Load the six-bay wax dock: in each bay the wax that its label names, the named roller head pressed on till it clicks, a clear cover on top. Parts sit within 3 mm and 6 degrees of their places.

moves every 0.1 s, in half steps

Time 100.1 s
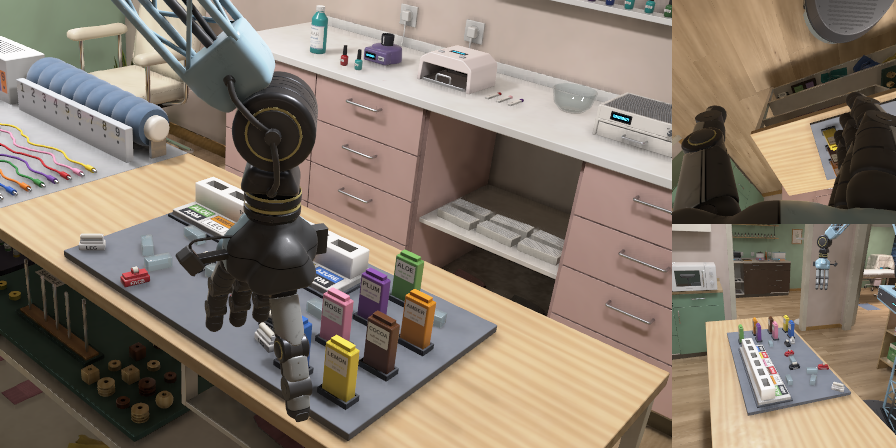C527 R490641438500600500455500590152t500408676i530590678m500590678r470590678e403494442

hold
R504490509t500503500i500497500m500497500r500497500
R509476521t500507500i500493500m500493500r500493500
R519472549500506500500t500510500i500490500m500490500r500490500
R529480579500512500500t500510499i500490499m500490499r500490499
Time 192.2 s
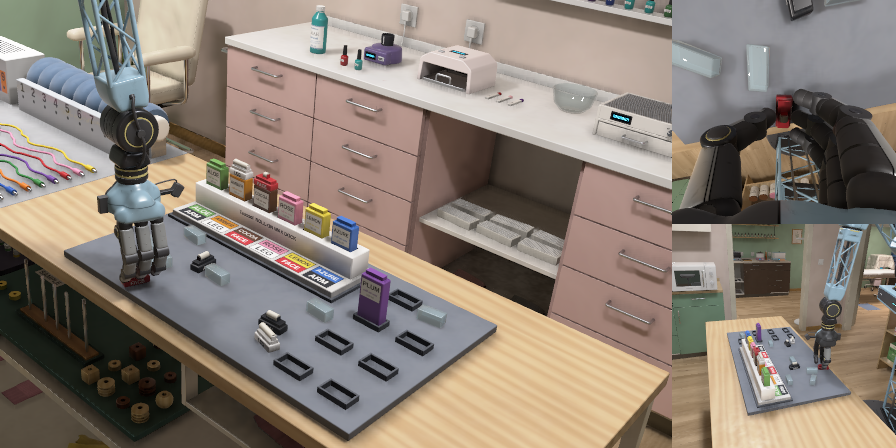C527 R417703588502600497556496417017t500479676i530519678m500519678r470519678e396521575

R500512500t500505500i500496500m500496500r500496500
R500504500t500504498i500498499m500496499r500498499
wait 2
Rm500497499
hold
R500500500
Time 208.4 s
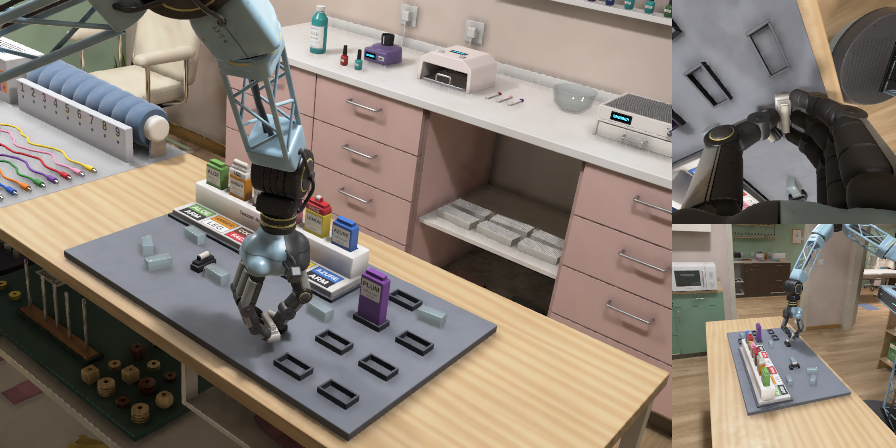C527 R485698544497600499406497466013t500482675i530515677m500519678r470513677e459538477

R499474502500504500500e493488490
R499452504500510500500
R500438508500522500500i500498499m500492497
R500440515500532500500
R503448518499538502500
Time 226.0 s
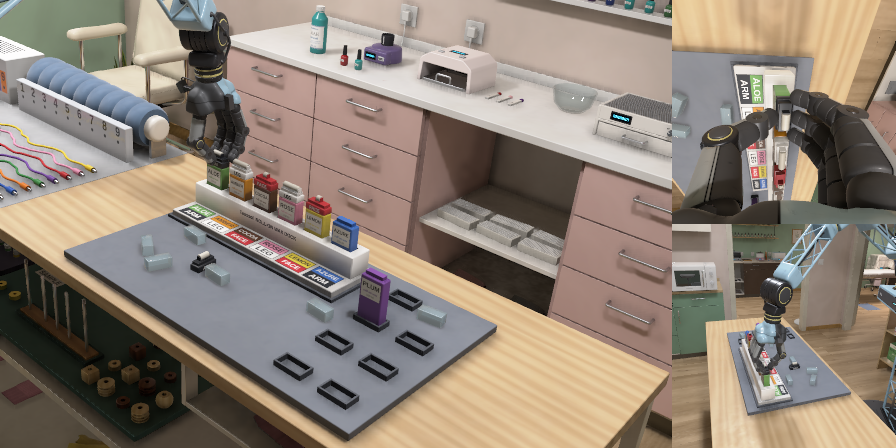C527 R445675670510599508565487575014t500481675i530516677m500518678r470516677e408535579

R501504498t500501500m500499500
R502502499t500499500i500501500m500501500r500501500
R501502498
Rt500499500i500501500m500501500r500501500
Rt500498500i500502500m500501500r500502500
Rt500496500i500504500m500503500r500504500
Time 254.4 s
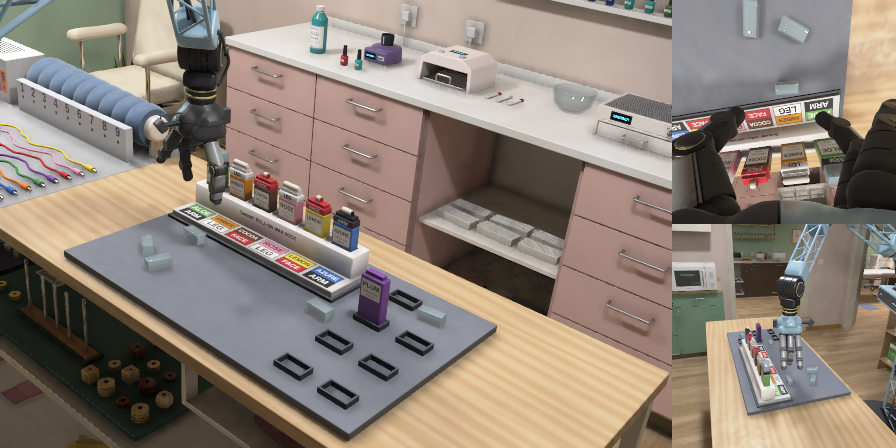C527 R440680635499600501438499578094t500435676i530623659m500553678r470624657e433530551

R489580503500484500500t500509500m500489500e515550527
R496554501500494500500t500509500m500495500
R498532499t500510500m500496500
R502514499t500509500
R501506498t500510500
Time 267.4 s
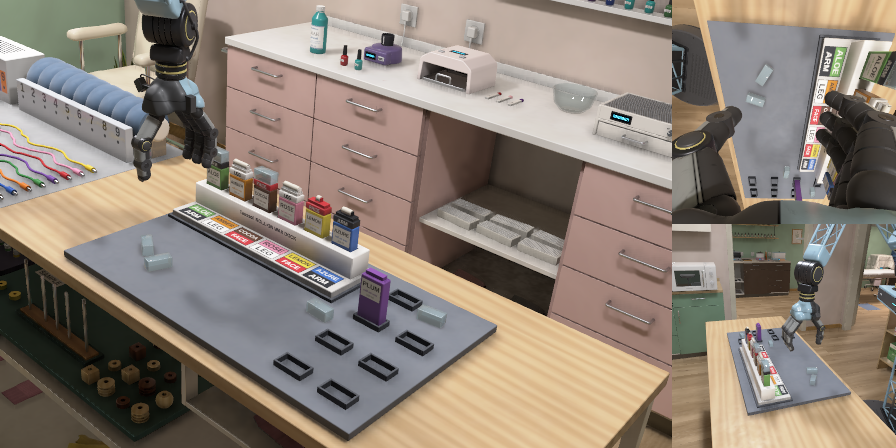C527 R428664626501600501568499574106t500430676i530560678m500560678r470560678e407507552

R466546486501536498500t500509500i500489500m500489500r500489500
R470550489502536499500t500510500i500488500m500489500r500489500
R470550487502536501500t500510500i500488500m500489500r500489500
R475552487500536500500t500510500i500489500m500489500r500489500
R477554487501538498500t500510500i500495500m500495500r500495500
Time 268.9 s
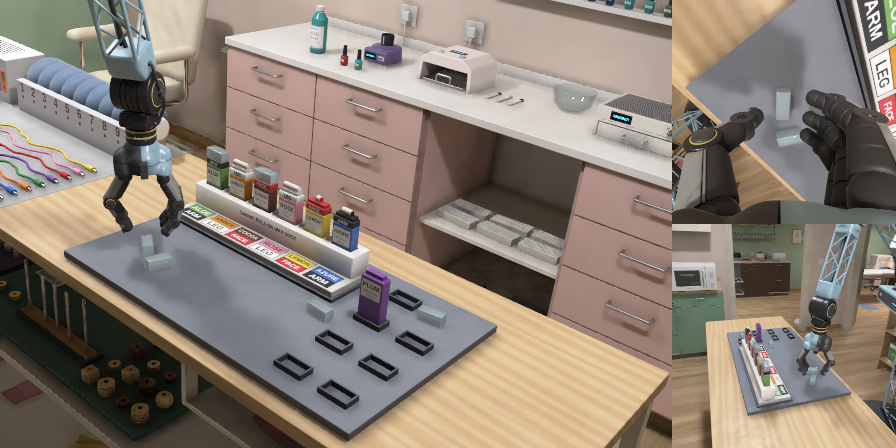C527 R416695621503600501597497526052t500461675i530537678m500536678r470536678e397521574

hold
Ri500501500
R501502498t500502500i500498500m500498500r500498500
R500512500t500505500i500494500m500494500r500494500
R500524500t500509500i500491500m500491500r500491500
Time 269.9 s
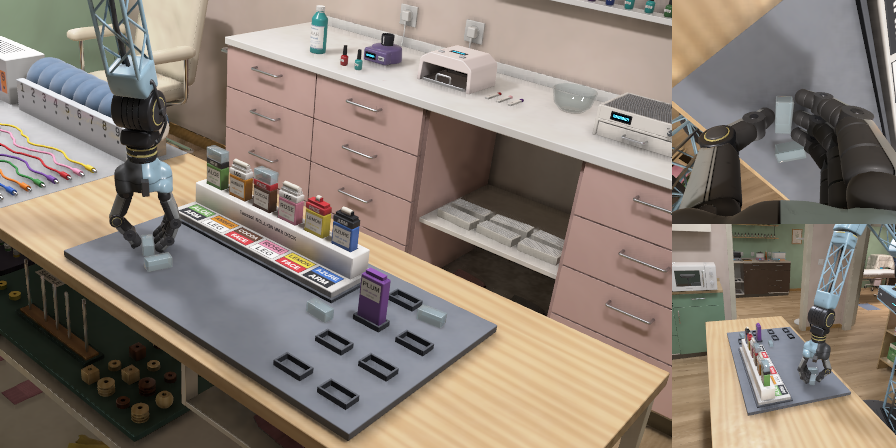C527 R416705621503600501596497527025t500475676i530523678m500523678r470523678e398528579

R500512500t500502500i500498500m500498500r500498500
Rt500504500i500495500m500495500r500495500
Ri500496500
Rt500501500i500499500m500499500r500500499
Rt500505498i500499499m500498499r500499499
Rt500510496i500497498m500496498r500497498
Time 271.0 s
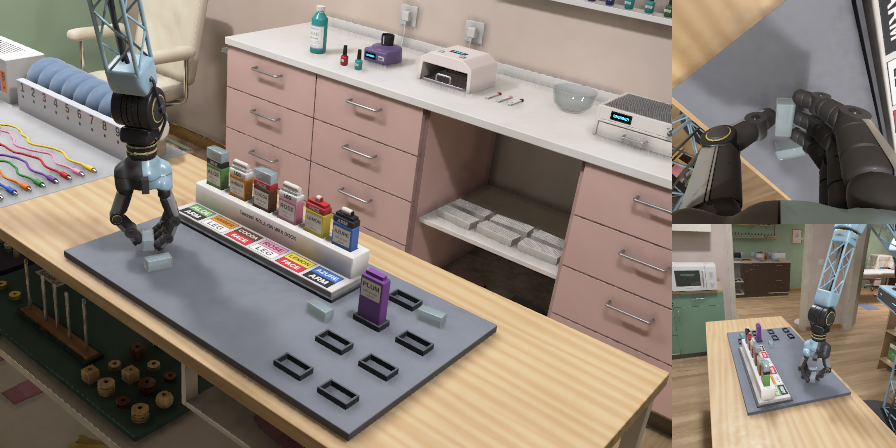C527 R416702621503600501596497527019t500478675i530519678m500521678r470520678e398526578

R500478500
hold
hold
hold
R502476501500498500500e506484485
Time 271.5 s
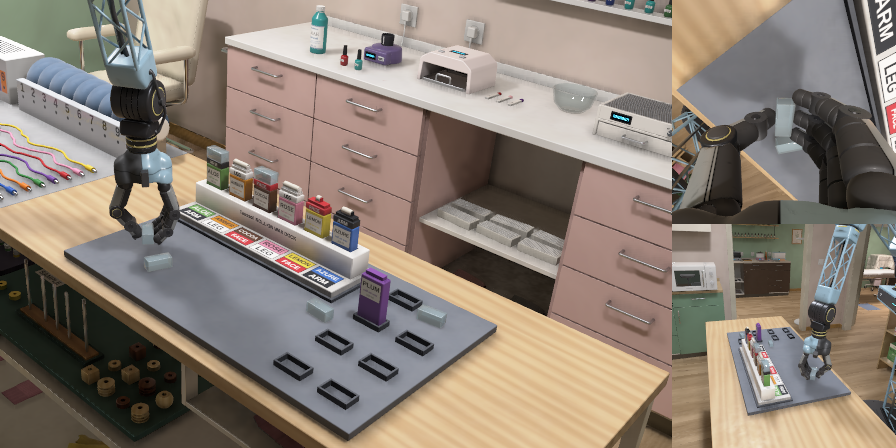C527 R416699621503600501596497527019t500478675i530519678m500521678r470520678e397524576

R507450504500496500500
R521426514500488500500
R532416526501478498500
R547416538501472498500
R553422546500470500500
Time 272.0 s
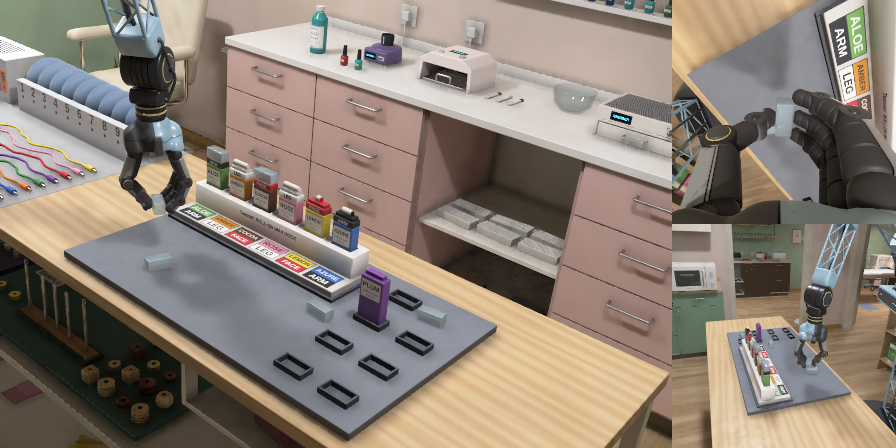C527 R422682626504600502592495540019t500478675i530519678m500521678r470520678e400514566

R562428551500472500500
R568434555502472499500
R569440557502472499500
R571446558501470498500
R574452561500470500500
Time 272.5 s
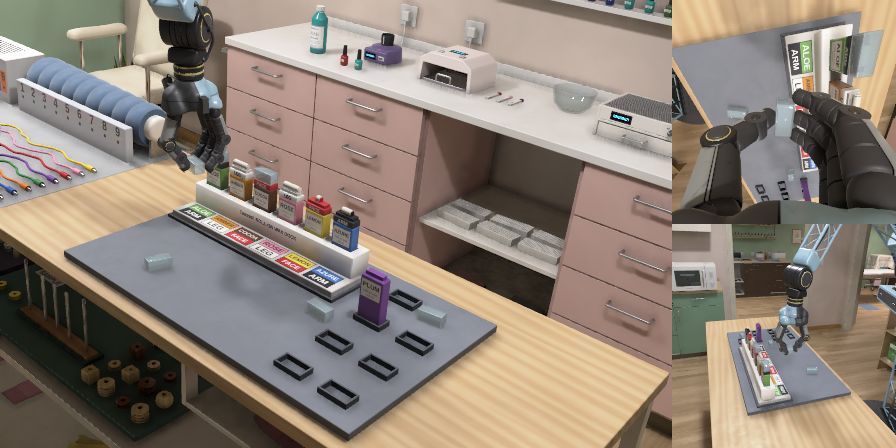C527 R439665640504600504578494562019t500478675i530519678m500521678r470520678e409514560

R576460563502472501500
R577468564502474499500
R572480560502476499500e543548508
R557498549502486499500e536548512
R539516532
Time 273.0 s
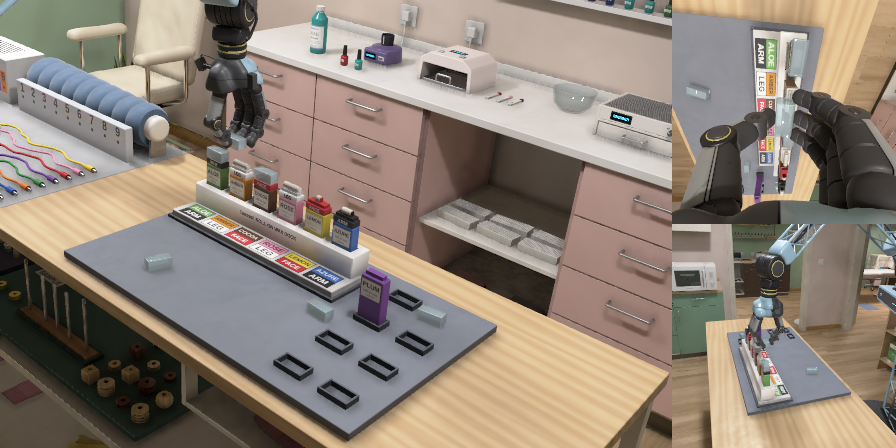C527 R457658655503600505563494577019t500478675i530519678m500521678r470520678e420525562

R518522516
R505518505
R500510500
R501504498
hold
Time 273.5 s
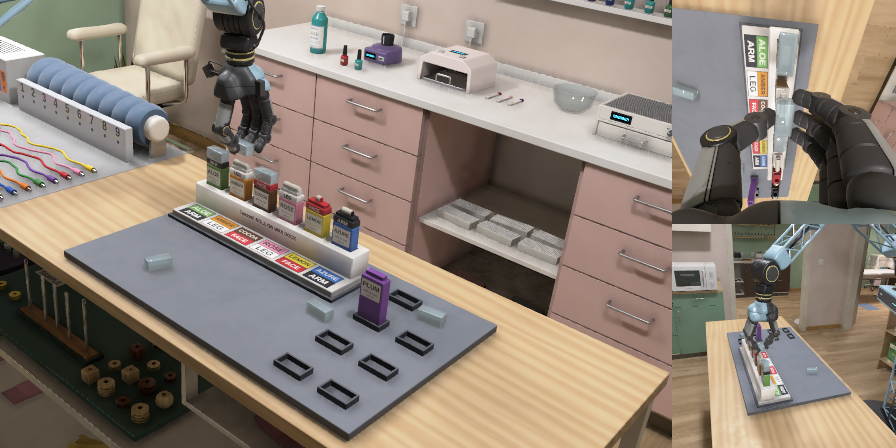C527 R459662658504600506563493577019t500478675i530519678m500521678r470520678e421529564

hold
hold
R498510499500498500500
R498518499
R500524500
R500524500
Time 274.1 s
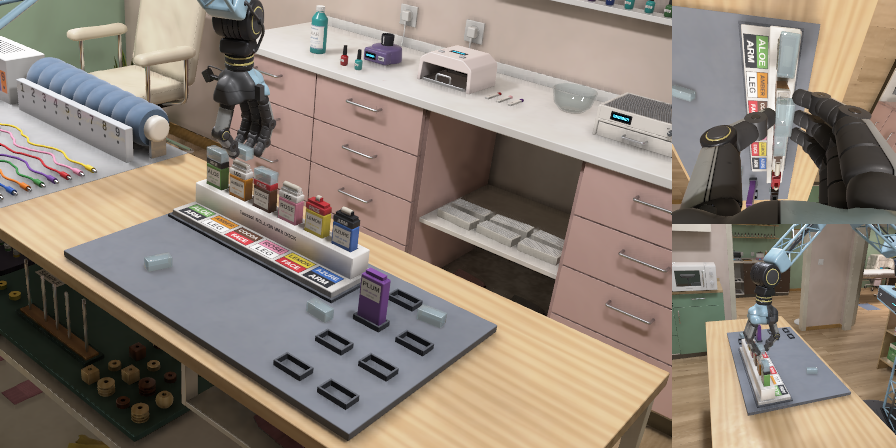C527 R459665658504600506563493578019t500478675i530519678m500521678r470520678e422531564

R501526498
R501524498
R500522500
R500518500
R500518500
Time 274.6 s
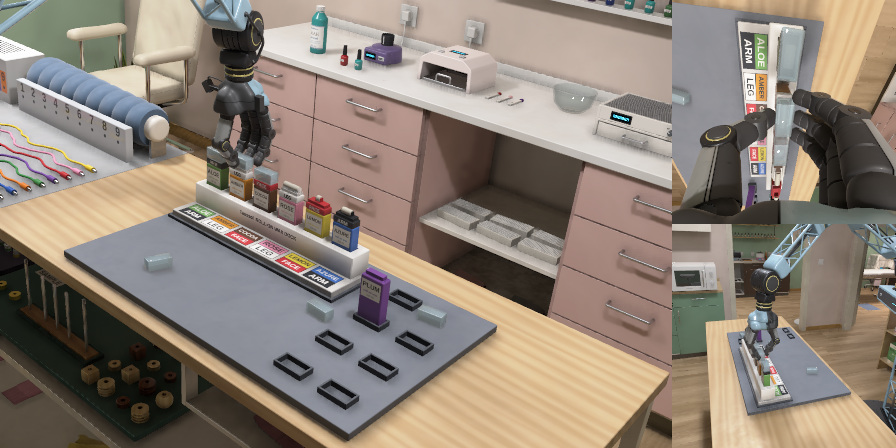C527 R459671658504600506563493578019t500478675i530519678m500521678r470520678e422534566

R498520499
R498518499
R498514499
hold
hold
R500506500t500504499i500498500m500496499r500497499
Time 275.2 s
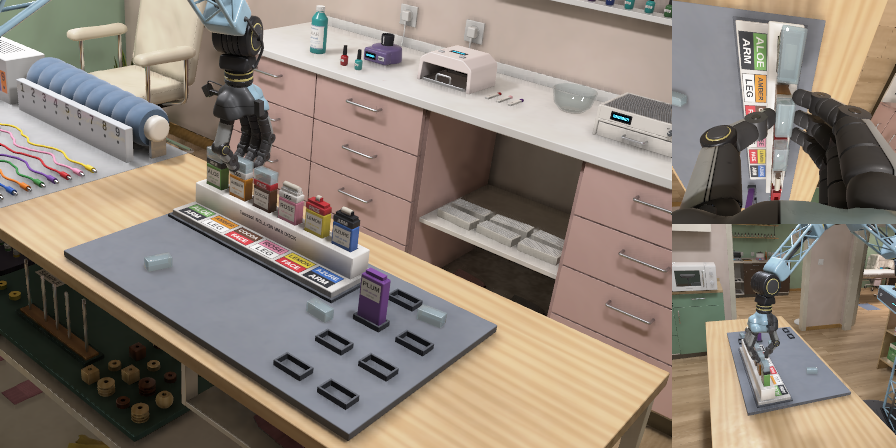C527 R459673658504600506563493578019t500479675i530519678m500521678r470520678e423535567

R498502499t500499500i500499500m500499500r500499500
R498500499i500501500m500501500r500501500
hold
Rt500499500i500501500m500501500r500502500
Ri500502500m500501500
Rt500495500i500506500m500505500r500505500
R501496498t500490500i500510500m500509500r500509500
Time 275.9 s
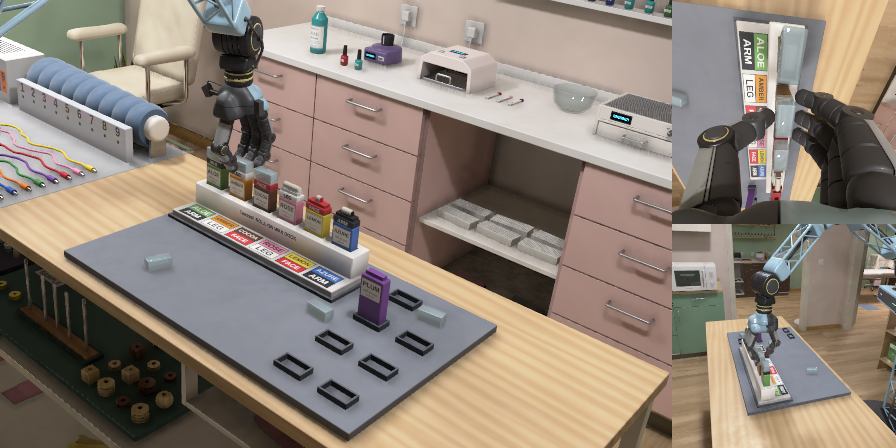C527 R459673658504600506563493578028t500474675i530524678m500525678r470524678e423535567

R497476495500496500500t500488501i500512500m500511500r500512500
R493456488500492500500t500487501i500512500m500511500r500512500
R482450470500482500500i500509500m500509500r500510500
R474460453499472502500t500494500r500506500
R466478443498464501500
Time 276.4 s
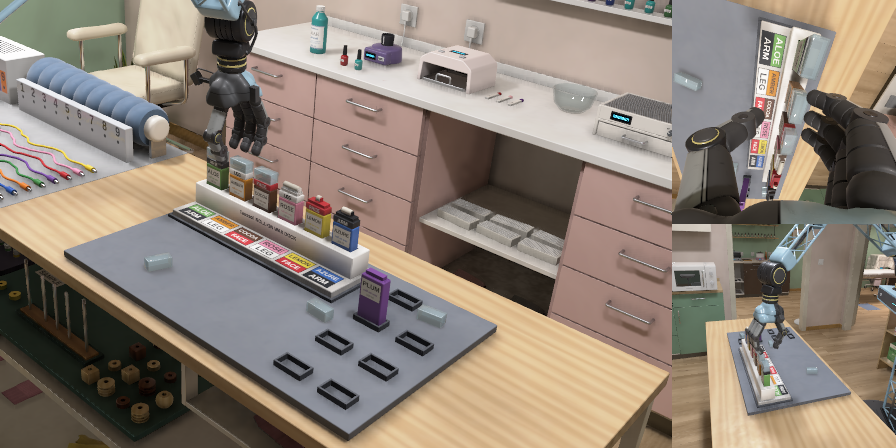C527 R455664651503600506550493586055t500460676i530538678m500539678r470539678e422526560

R461492439498462501500t500498500
R459504440498462501500
R461510439498464501500
R461516439499464502500e513480462
R463520440498462501500e514484465
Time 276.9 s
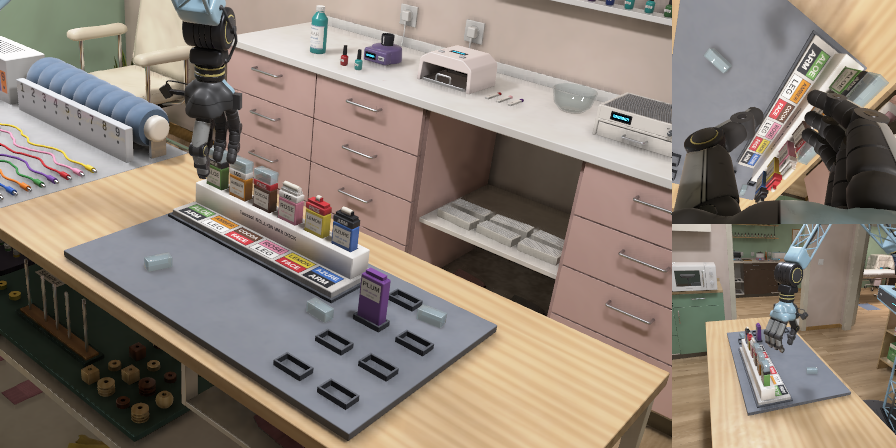C527 R445666635501600506519494598057t500459676i530539678m500539678r470539678e422518550

R463524441498462501500e513488470
R463528441498464501500e511492476
R465530442498464499500e511494476
R466530445498462499500e510496480
R465534446498462499500e511500484
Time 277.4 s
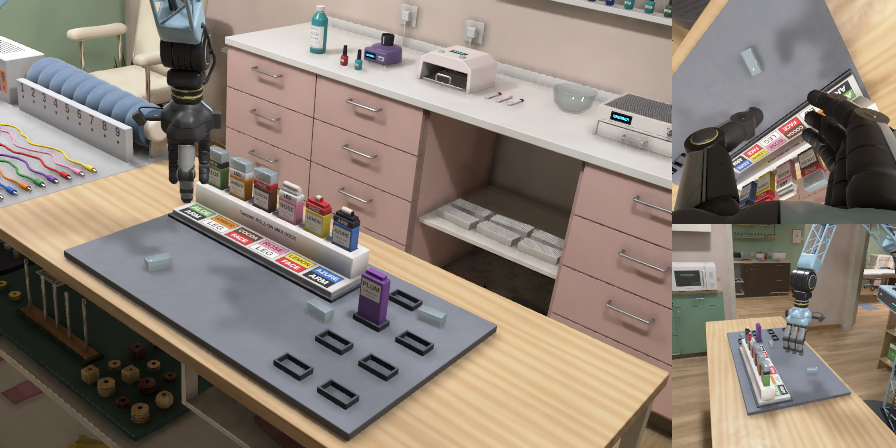C527 R436673620500600505485495599057t500459676i530539678m500539678r470539678e425515543

R465536448498464501500e511502491
R467540449499464502500
R471544450500464500500
R471552450498464499500
R471556456498468499500
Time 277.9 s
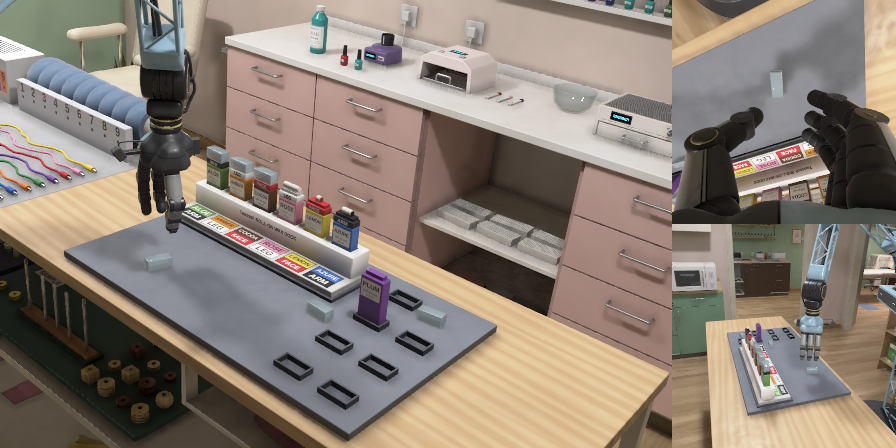C527 R427685607498600503454496589057t500459676i530539678m500539678r470539678e428517543

R480556469498478499500
R487552480
R495538490
R497524495
R502510501
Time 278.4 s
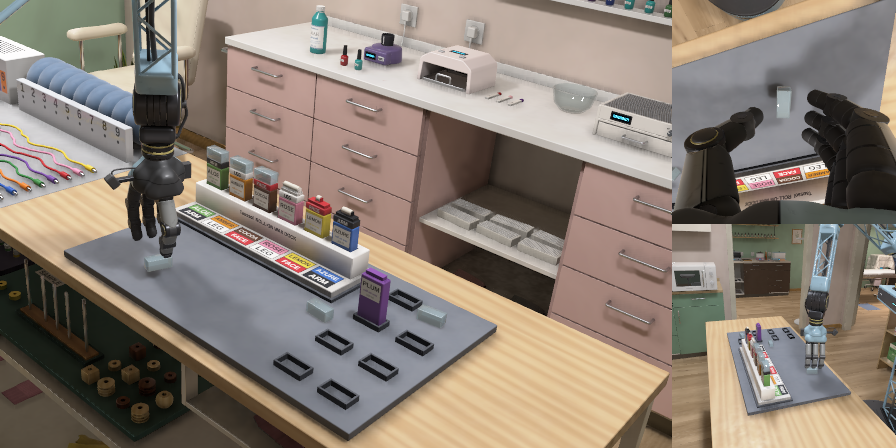C527 R425695604498600503448497585057t500459676i530539678m500539678r470539678e428522549

R500504500
hold
hold
hold
R500512500t500504500i500496500m500496500r500496500
R498526499t500507500i500493500m500493500r500493500
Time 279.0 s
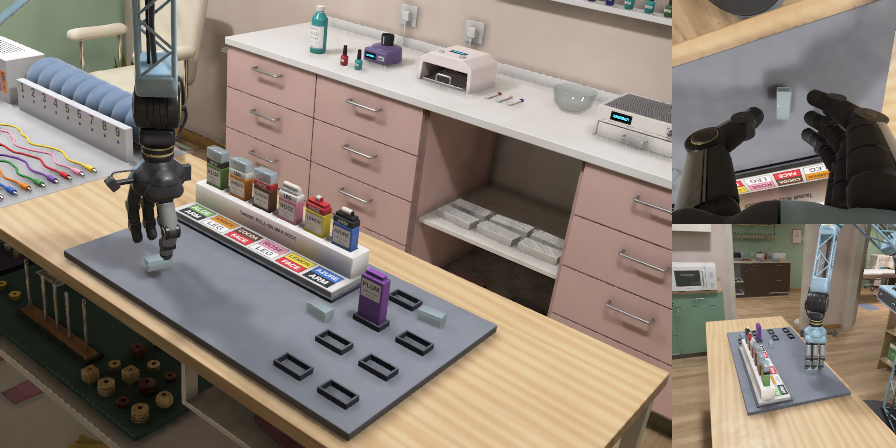C527 R425697604498600503448497586053t500461676i530537678m500537678r470537678e428523550

R498534499t500510500i500490500m500490500r500490500
R498534499t500511500i500489500m500489500r500489500
R498532499t500512500i500488500m500488500r500489500
R501528498t500512500i500488500m500488500r500488500
R500520500t500502500i500499500m500499500r500499500
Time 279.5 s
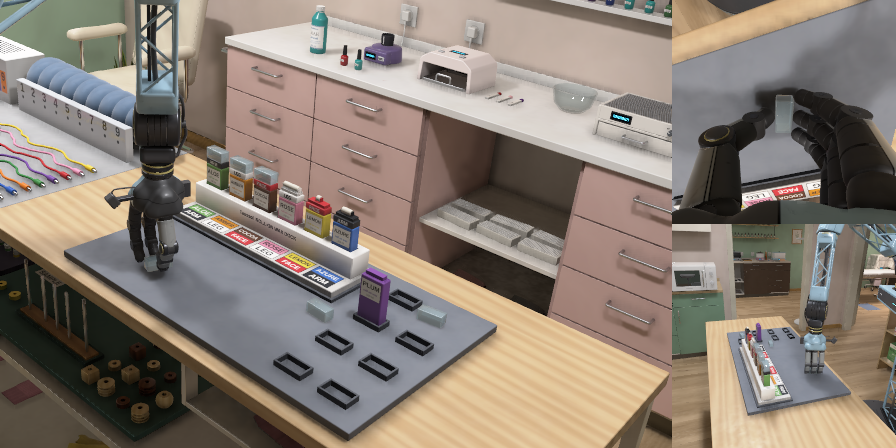C527 R425705604498600503448497586022t500476676i530520678m500521678r470521678e429529556

R500510500t500506498i500497499m500497499r500497499
Rt500509496i500495498m500495498r500496498
R501502498t500512496i500493498m500493498r500493498
Rm500493498
hold
hold
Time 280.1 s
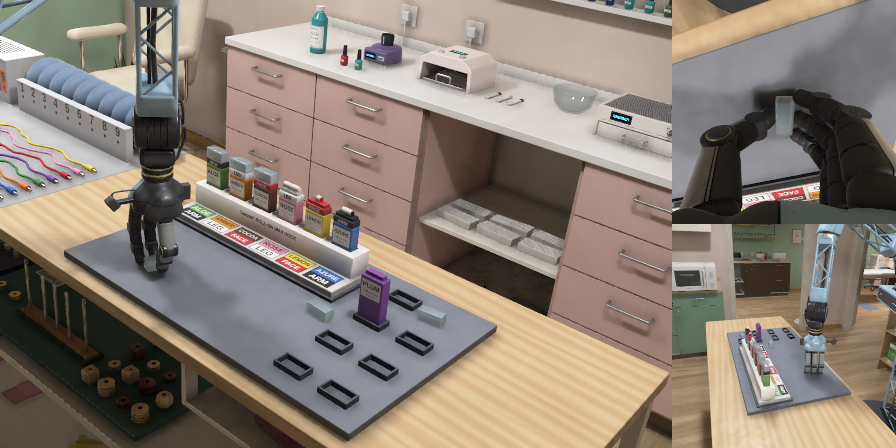C527 R425706604498600503448497586019t500478675i530520678m500521678r470520677e428530557

R500498500
R500490500
R500478500
R500468500
R500468500
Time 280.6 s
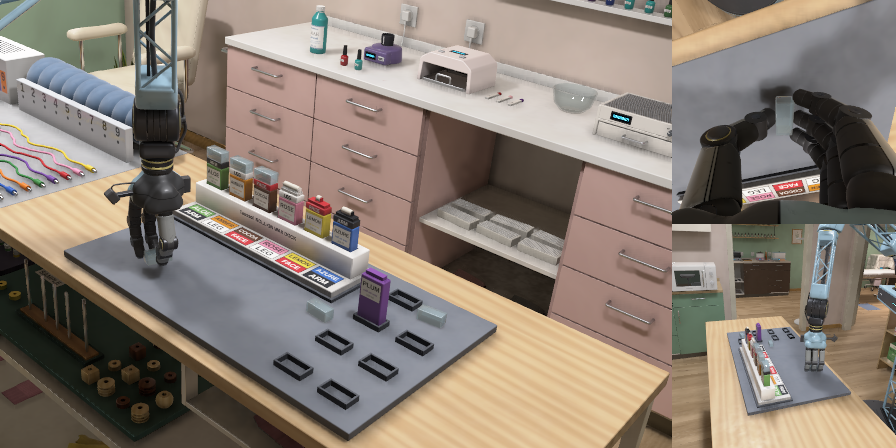C527 R425701604499600503448497586019t500478675i530520678m500521678r470520677e428527554

R500478500
hold
hold
hold
R503474503500502500500
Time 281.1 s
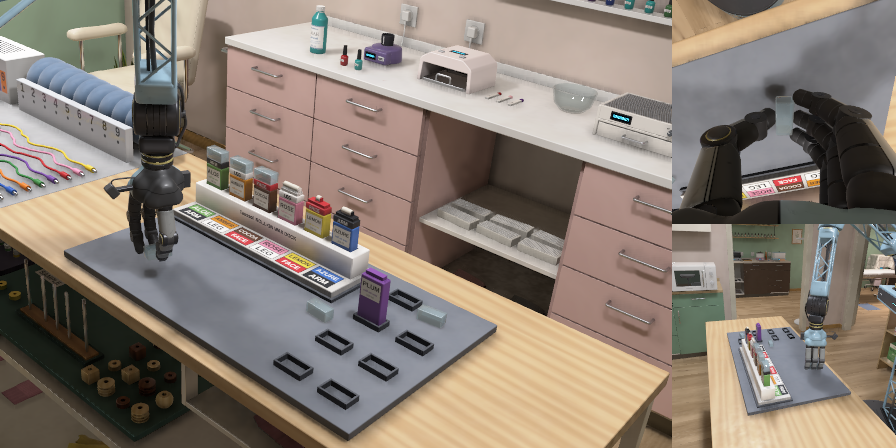C527 R425699603498600503448497586019t500478675i530520678m500521678r470520677e428525552

R509448505500508500500
R522432510502520501500
R534434514502530501500
R546436521499538502500e506474458
R552442523499540502500e506482464
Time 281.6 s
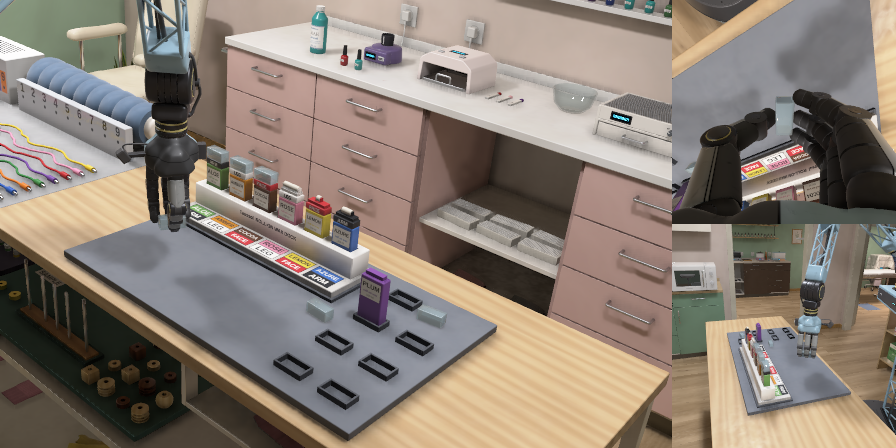C527 R432682607499600503470496595019t500478675i530520678m500521678r470520677e427516543

R555448524500540500500e503486474
R557452525502538501500e499488481
R561454528502538501500e499492487
R563460526500540500500e500496494
R565462529500540500500
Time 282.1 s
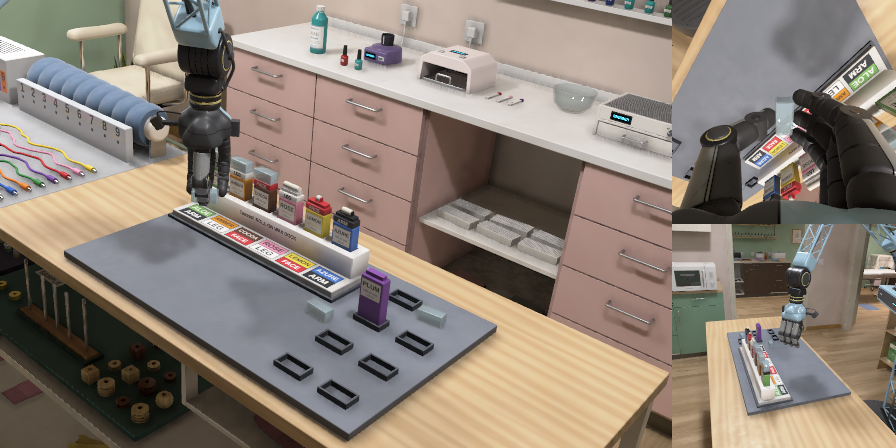C527 R448671614500600504505496600019t500478675i530520678m500521678r470520677e428514538

R564464531501538498500
R566466531501538498500
R566468529501540498500
R568470530502540501500
R568472530502538499500
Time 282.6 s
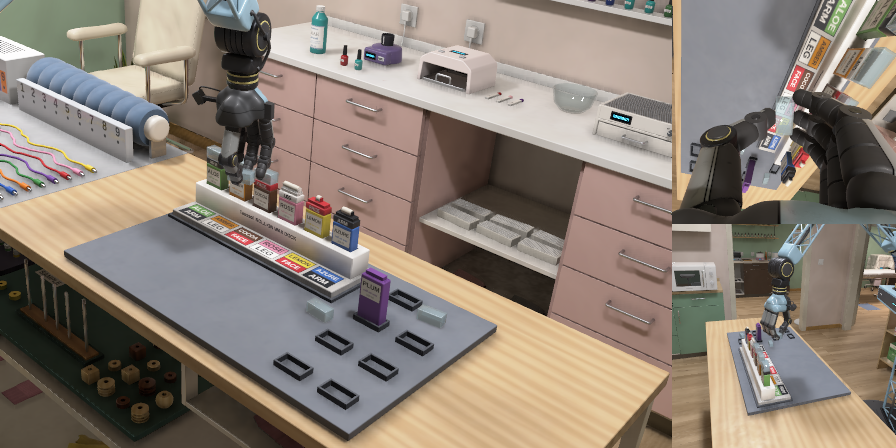C527 R465662622501600505539495592019t500478675i530520678m500521678r470520677e428515540

R570474530501538498500
R570478532501538498500
R574484533501538498500
R574490533501536498500
R565504529501524498500
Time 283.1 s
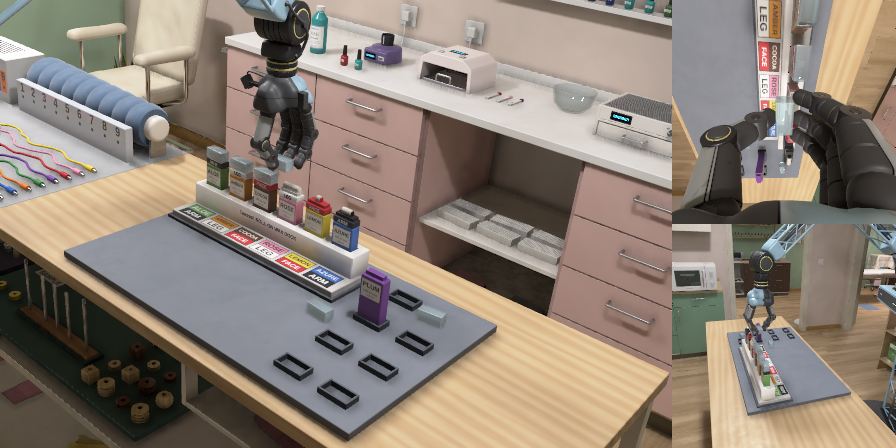C527 R484658631503600504566495575019t500478675i530520678m500521678r470520677e430522546

R548518522
R526522510
R509516505
R499510502
hold
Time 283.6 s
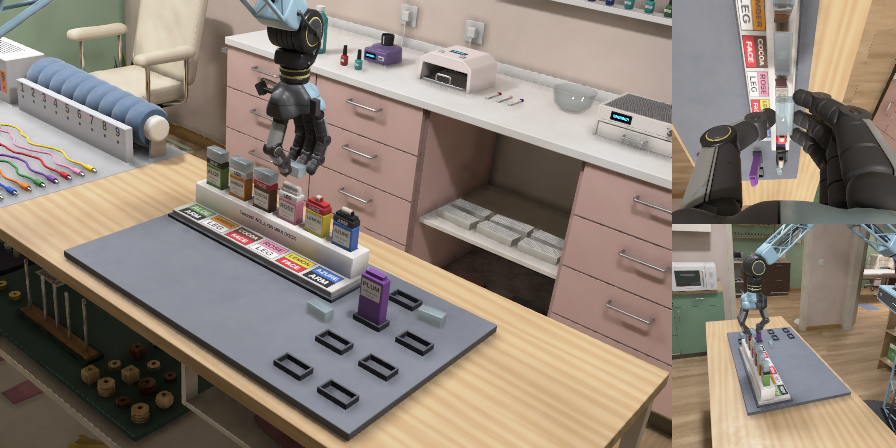C527 R488662633504600504568495574019t500478675i530520678m500521678r470520677e433529549

hold
R501500498
hold
hold
R498508499502500499500
R497516497505498497500e509502490
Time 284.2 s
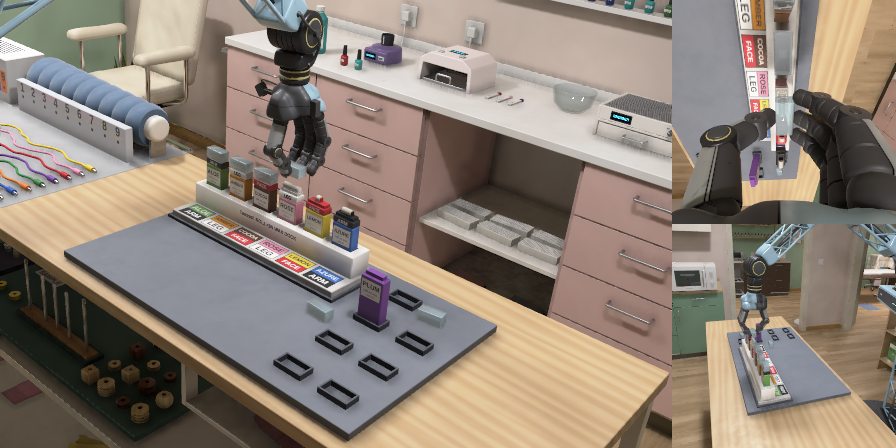C527 R488663633504600504567494574019t500478675i530520678m500521678r470520677e433529549

R499520498507498498500e510502488
R501520496e508504494
R501522498502500499500e506508502
R498524499
R500524500
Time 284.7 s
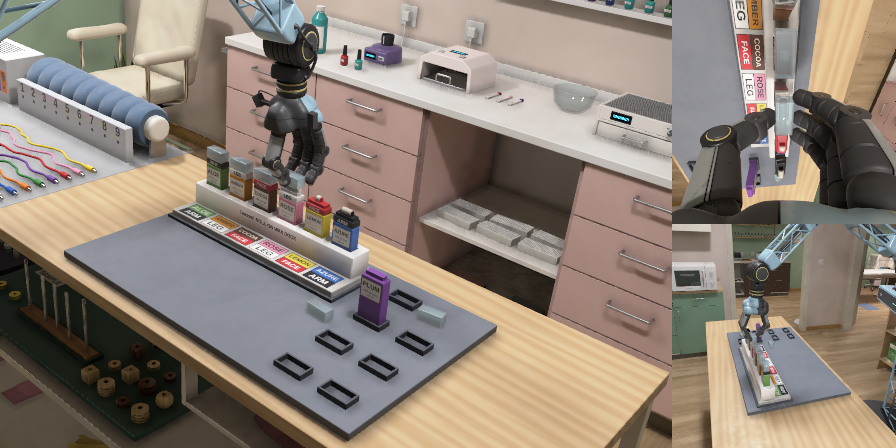C527 R488669633506600508567490574019t500478675i530520678m500521678r470520677e435530548

R501520498
R500518500
R500518500
R500516500
R500512500
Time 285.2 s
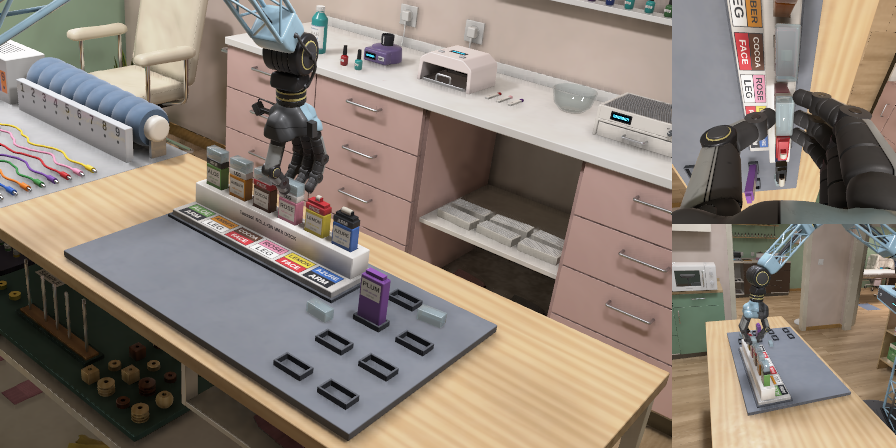C527 R488673632506600508567490574019t500479675i530520678m500521678r470520677e436532549

R500510500
hold
Rt500508498i500494498m500493498
hold
R500508500t500506499i500495499m500495499r500496499
R500504500t500502500i500498500m500498500r500499500
R500502500t500500499i500501500m500501500r500501500
R500502500t500500499
Rt500499500i500501500m500501500r500501500
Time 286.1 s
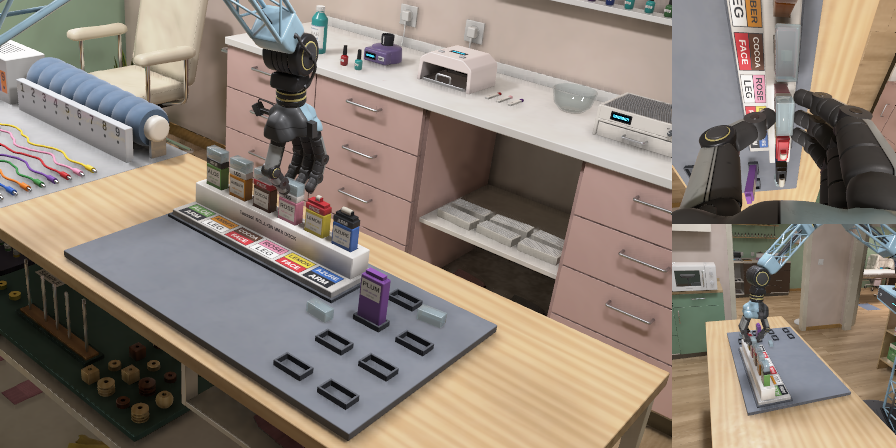C527 R488673632506600508567490574022t500477675i530521678m500523678r470522678e436532550

Rt500499500i500501500m500501500r500501500
Rt500497500i500503500m500503500r500503500
Rt500493501i500507500m500505500r500506500
R501494498t500493501i500506500r500505500
R502474492t500495501
R505454483
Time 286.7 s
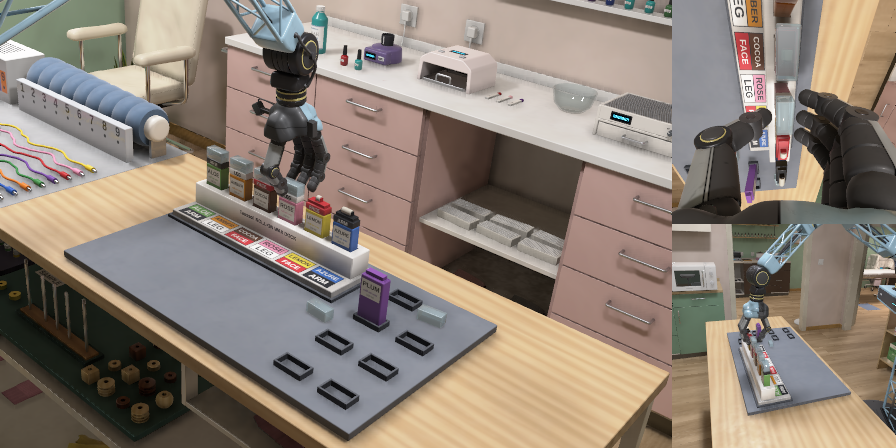C527 R488671632506600508567491574033t500471676i530528678m500527678r470527678e436531549

R511448453
R521462421498502501500
R529484398497504503500
R531506392497504503500
R529524392497504503500
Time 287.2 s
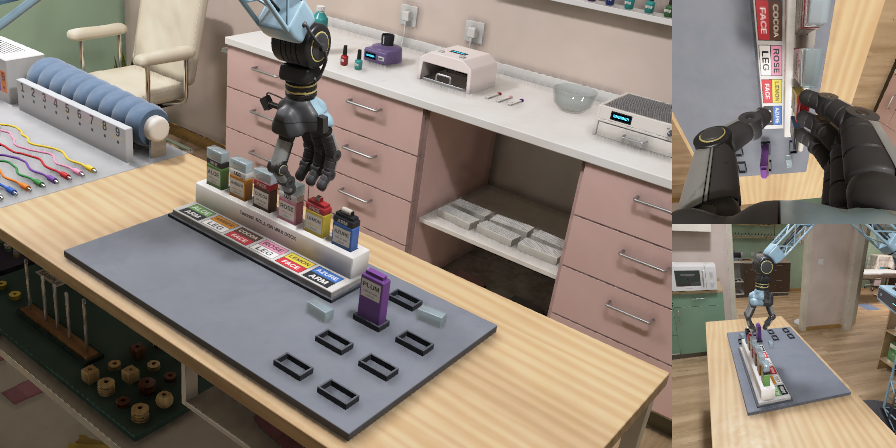C527 R494664613505600506568492573034t500470676i530528678m500528678r470528678e436522536

R528532394
R530540396497502503500
R529546400497504503500
R527554404498504501500e533518457
R524558407498502501500e534524460
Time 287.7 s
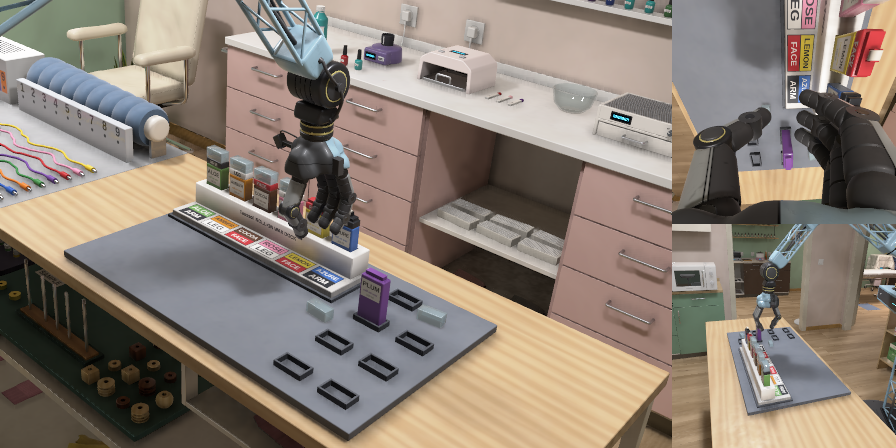C527 R501675586503600504570495571034t500470676i530528678m500528678r470528678e443523524

R523568413498502501500e534532468
R520574424498504501500e533538478
R515570448e530538490
R508558471e525536499
R503540488498500499500
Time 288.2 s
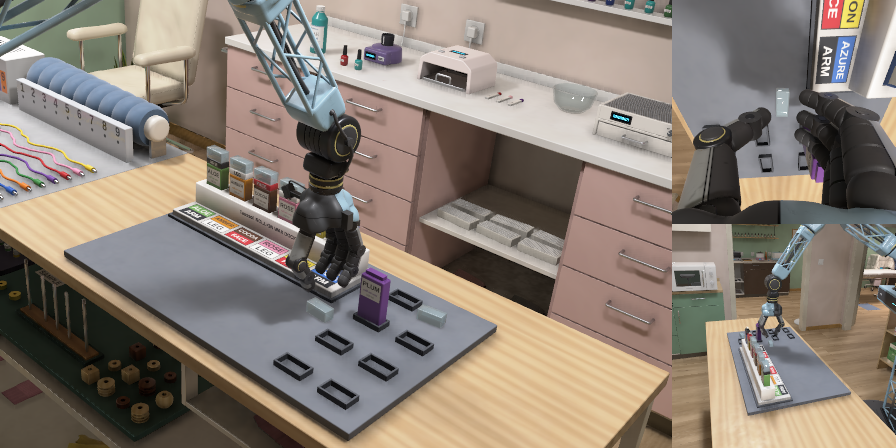C527 R506692570502600503572496570034t500470676i530528678m500528678r470528678e451532519

R499524496
R500510500
R500504500
hold
hold
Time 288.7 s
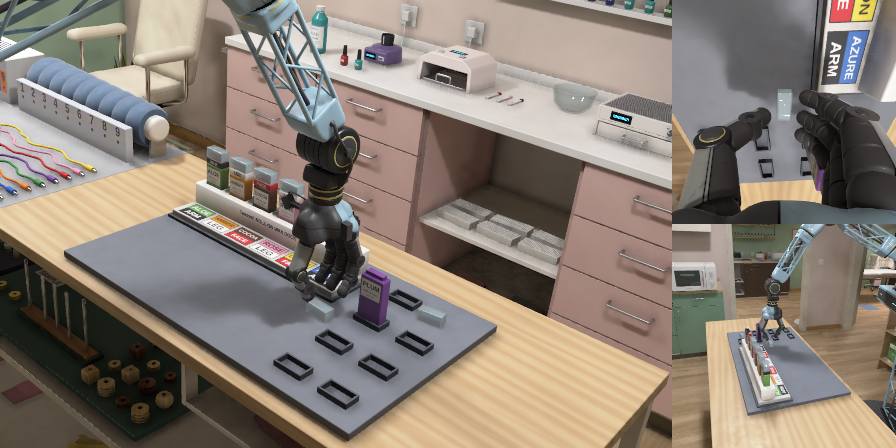C527 R506695570502600502572497570034t500470676i530528678m500528678r470528678e452534520

hold
R502512501500498500500
R504524501
R506532502500498500500
R506532502
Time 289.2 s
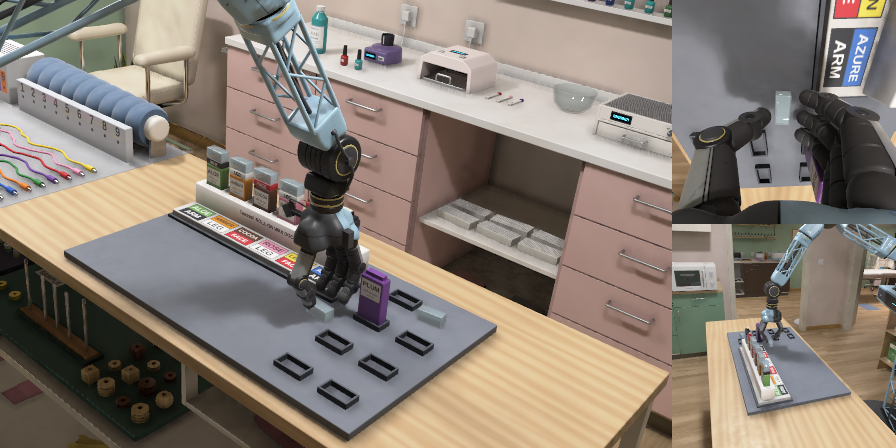C527 R507700570502600502571497571034t500470676i530528678m500528678r470528678e454537521

R500530500
R500526500
R500518500
R500512500
hold
